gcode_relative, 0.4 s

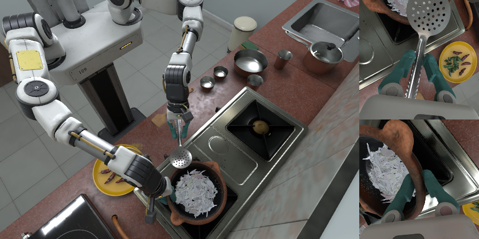R 693 -182 200, 40 13 -91, -46 -83 -32, 9. L 578 -24 270, 43 -38 -82, -65 -76 1, 14. Camera 796 -239 880, -36 36 -86, 70 71 0

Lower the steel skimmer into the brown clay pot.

T1 G91 G1 X0.2 Y-0.6 Z-0.1 A0.0 B0.0 C0.0 S6.2
T2 G91 G1 X70.1 Y-30.9 Z-1.2 A0.0 B0.1 C8.7 S9.0
